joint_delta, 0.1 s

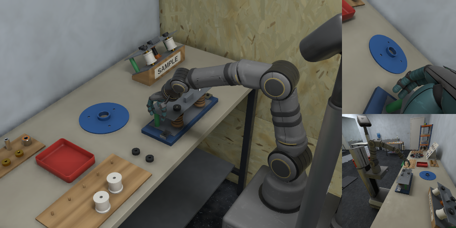R joints 8 8 13 105 -21 32 30, 537 21 125, 1 1 -100, 98 -19 1, 38, tips 13 14 104, 20 65 105, 6 65 105. Torso joints 479. Base. Camera -183 925 1012, 47 -64 -61, -82 -58 -2

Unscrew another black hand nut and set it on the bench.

R429564427381345672828500t500500500i500500500m500500500 B500500500
